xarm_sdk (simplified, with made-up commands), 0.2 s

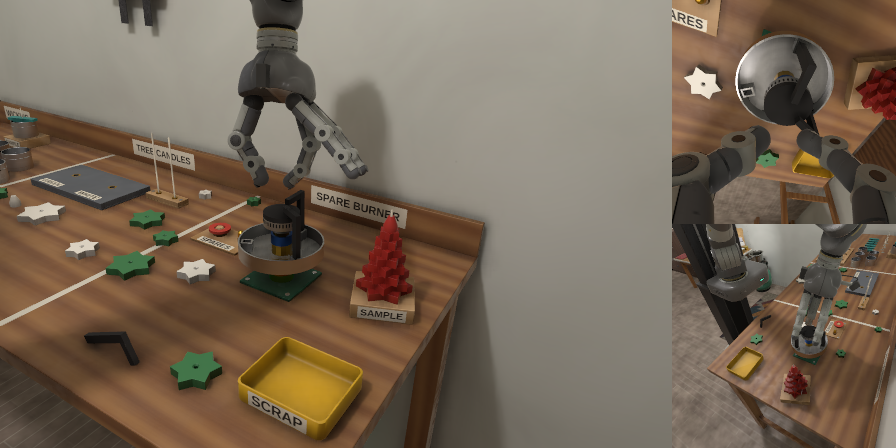R 577 -99 987, -20 -16 -97, 40 -91 7, 24, tips 0 -25 176, 30 124 157, 0 22 178, -30 124 157. Camera 65 -576 1239, 74 52 -43, 59 -80 5
arm.set_servo_cartesian([576.9, -99.0, 987.3, 175.8, 14.2, 22.5])
arm.set_gripper_position(131)
arm.move_thumb(0.0, -24.7, 175.6)
arm.move_index(30.3, 124.3, 156.9)
arm.move_middle(0.0, 22.1, 178.3)
arm.move_ring(-30.3, 124.3, 156.9)

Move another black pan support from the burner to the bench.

arm.set_servo_cartesian([607.0, -101.6, 985.6, 175.4, 20.3, 14.2])
arm.set_gripper_position(130)
arm.move_thumb(0.0, -24.8, 175.4)
arm.move_index(30.3, 124.1, 157.1)
arm.move_middle(0.0, 22.0, 178.4)
arm.move_ring(-30.3, 124.1, 157.1)
